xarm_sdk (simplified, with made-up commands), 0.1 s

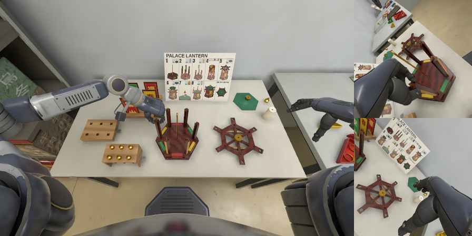R 346 -432 336, 0 1 -100, 97 26 1, 96, tips 15 -12 123, 21 106 124, 4 106 125, -13 107 122, -28 104 102. L 423 87 219, 0 0 -100, 2 100 0, 7, tips 16 -31 124, 16 -60 125, 6 -45 63, -10 -43 55, -22 -42 51. Base. Head 0 57. Camera 103 -1 749, 54 0 -84, 0 -100 0
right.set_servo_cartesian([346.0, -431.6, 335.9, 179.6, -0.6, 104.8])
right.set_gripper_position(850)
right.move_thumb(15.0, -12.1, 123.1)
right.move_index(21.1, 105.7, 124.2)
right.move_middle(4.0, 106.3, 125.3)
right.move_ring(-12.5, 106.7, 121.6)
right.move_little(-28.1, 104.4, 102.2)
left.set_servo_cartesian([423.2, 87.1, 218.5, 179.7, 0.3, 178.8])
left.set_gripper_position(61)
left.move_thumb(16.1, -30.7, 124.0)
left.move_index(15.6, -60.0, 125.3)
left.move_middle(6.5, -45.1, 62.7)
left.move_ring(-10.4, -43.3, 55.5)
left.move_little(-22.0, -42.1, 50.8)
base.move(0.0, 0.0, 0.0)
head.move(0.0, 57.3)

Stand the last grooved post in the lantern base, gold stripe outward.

right.set_servo_cartesian([345.7, -431.4, 336.0, 179.6, -0.6, 104.8])
right.move_thumb(14.9, -12.0, 123.1)
left.set_servo_cartesian([423.3, 86.6, 214.1, 179.7, 0.3, 178.8])
left.set_gripper_position(0)
left.move_thumb(17.6, -47.7, 118.7)
left.move_index(18.3, -43.8, 119.1)
left.move_middle(6.4, -45.1, 62.6)
left.move_ring(-10.6, -43.6, 55.3)
left.move_little(-21.6, -42.0, 50.8)
head.move(0.2, 57.2)
